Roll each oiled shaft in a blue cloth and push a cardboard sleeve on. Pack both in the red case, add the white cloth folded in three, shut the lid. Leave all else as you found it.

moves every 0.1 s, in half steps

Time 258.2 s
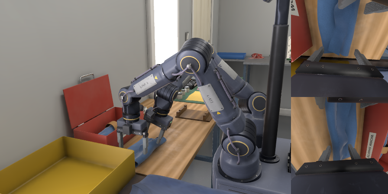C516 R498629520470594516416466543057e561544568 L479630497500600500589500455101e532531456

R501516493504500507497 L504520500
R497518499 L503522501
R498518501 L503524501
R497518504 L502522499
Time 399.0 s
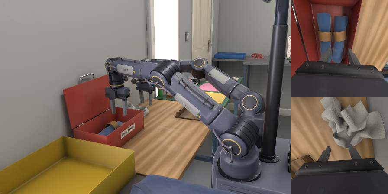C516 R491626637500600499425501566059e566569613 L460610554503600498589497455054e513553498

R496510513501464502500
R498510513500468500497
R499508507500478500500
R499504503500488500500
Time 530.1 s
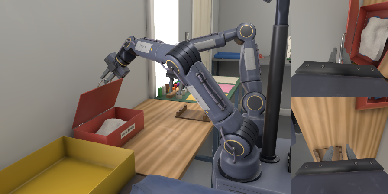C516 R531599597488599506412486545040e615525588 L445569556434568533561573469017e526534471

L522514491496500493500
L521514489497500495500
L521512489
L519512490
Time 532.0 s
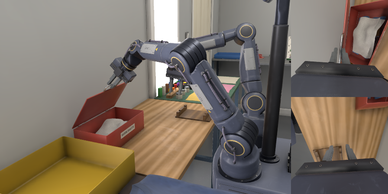C516 R531599597488599506412486545040e615525588 L452575553437571532563571468013e529532466

hold
L505502497
L512508494
L523516488
L529522482
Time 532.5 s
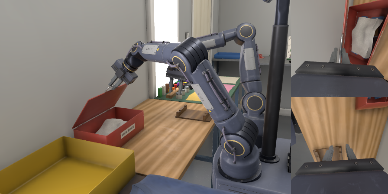C516 R531599597488599506412486545040e615525588 L454577552437571532563571468013e531531465

L533528481
L535530480
L532530483
L530530484
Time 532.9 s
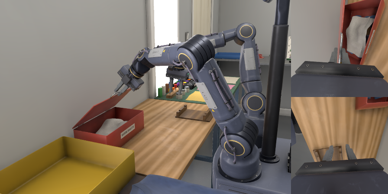C516 R531599597488599506412486545040e615525588 L461583548437570532563571468013e535529461

L528534485
L527536486
L527540486
L525540487
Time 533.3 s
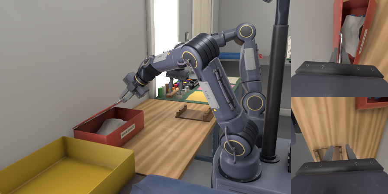C516 R531599597488599506412486545040e615525588 L466591545437571532563571468013e537528459

L523540488
L521540489
L519542490
L518544491e490504503
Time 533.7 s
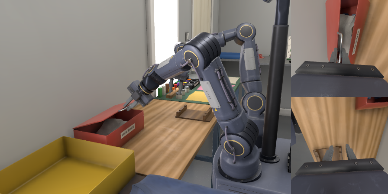C516 R531599597488599506412486545040e615525588 L470600543437571532563571468013e538527459

L514544493
L512544494
L511538494
L509534495
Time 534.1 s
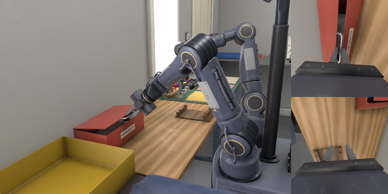C516 R531599597488599506412486545040e615525588 L473610542437571532563571468013e536528461

L507526496
L504520495
L504516498
L504514498
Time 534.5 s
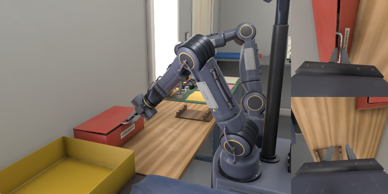C516 R531599597488599506412486545040e615525588 L474615541437571532563571468013e534529462

L502512499
L501510497
L501510497
L502512499
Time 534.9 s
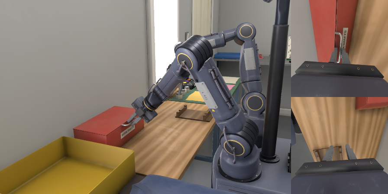C516 R531599597488599506412486545040e615525588 L474617541437571532563571468013e533530463

L502510499
hold
L504502498
hold
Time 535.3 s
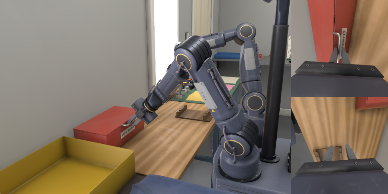C516 R531599597488599506412486545040e615525588 L474619541437570532563571468014e532530464

hold
L504500498
L504498498
L505494497
L507492496499500498504
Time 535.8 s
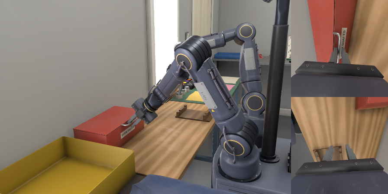C516 R531599597488599506412486545040e615525588 L474618541437571532563571468013e533530464

L509488495
L511484494500500500507
L514480493
L518480491500500500504
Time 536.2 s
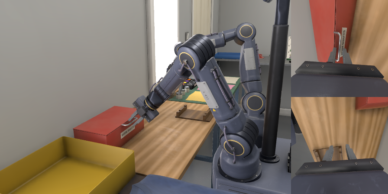C516 R531599597488599506412486545040e615525588 L476616540437571532563570468020e535529462

L519478490
L519476485499500498505
L520478478496500493500
L519480472493500486505
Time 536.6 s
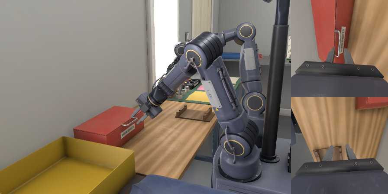C516 R531599597488599506412486545040e615525588 L480611537439573531565569467029e540527457

L516480467491500482500
L517480464490500481506
L518480461488500477500
L518480461488500477506
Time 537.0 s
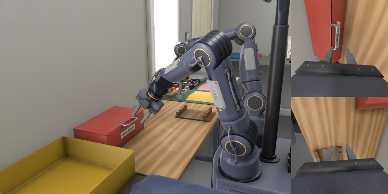C516 R531599597488599506412486545040e614525588 L483607530450583525574556462040e545526452

L518480461488500477500
L520480460488500477506
L520480460487500475500
L519478459487500475506
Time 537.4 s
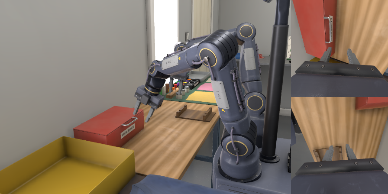C516 R531599597488599506412486545040e614525588 L487603522465592517582539458052e548525449

L520478460488500477500
L519480463489500479500
L516484469492500484500
L509488479494500489500
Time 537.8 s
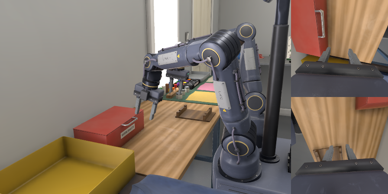C516 R531599597488599506412486545040e614525588 L491599514479597511587523456058e549525447

hold
L503498496499500498503
hold
hold
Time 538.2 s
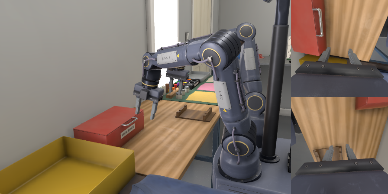C516 R531599597488599506412486545040e614525588 L491599513482598510587521455061e549525447

hold
hold
hold
hold
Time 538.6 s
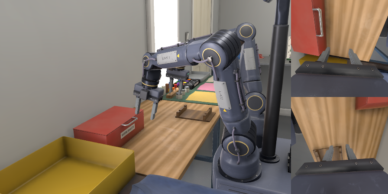C516 R531599597488599506412486545040e614525588 L491599513481598510587521455061e549525447

hold
hold
hold
hold
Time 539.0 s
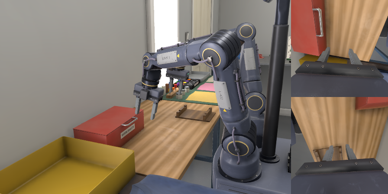C516 R531599597488599506412486545040e614525588 L491599513481598510587521455061e549525447

done
